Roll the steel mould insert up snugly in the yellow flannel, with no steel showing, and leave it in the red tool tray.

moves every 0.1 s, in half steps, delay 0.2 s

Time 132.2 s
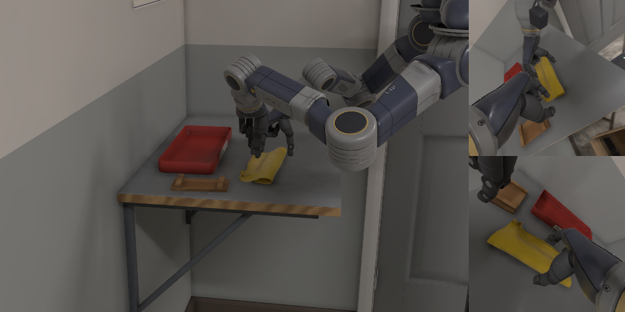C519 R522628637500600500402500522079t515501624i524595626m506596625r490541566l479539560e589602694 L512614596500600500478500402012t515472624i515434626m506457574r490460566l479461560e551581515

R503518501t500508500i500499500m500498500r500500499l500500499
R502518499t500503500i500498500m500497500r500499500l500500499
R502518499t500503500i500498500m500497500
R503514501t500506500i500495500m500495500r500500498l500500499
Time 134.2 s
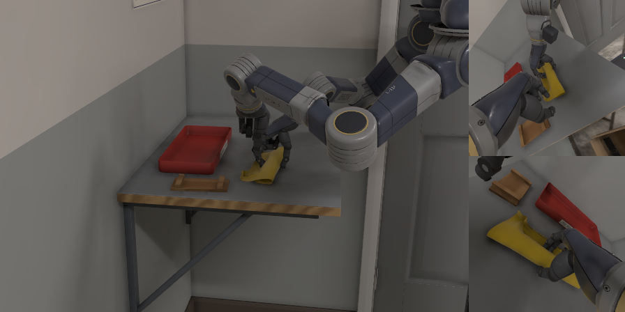C519 R523636637500600500403500522038t515520624i524572626m506572625r490540566l479539559e593604694 L512614596500600500478500402012t515472624i515434626m506457574r490460566l479461560e551581515

Rt500504500i500494500m500495500
Rt500505500i500493500m500495500
Rt500505500i500493500m500494500
Rt500507499i500494499m500494499
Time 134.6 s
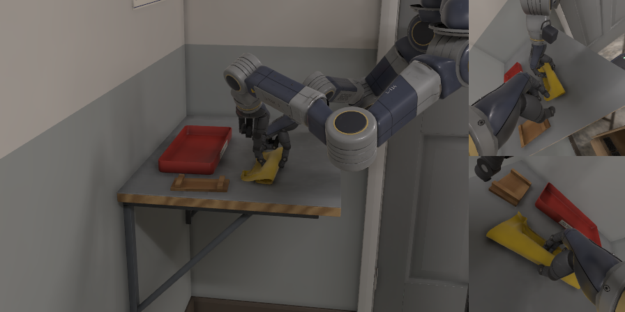C519 R522636637500600500403500522030t515523625i524568626m506568626r490540566l479539559e593604694 L512614596500600500478500402012t515472624i515434626m506457574r490460566l479461560e551581515

Rt500503499i500497499m500493499
Rt500509498i499492498m500495498
Rt501522495i498487496m500490496r500500498l500500498
Rt503533490i497482494m499485493r500500497l501500497
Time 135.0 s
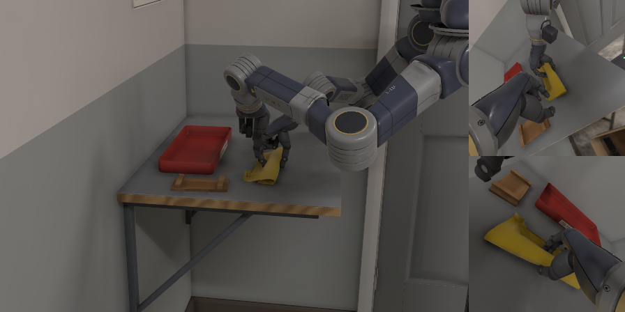C519 R522636637500600500403500522030t515521625i524566626m506565626r490540566l479539559e593604694 L512614596500600500478500402012t515472624i515434626m506457574r490460566l479461560e551581515

Rt503537487i497480493m499483492
Rr500500497l501501497
R503498501r500500497
R500476500500500496500l500500498
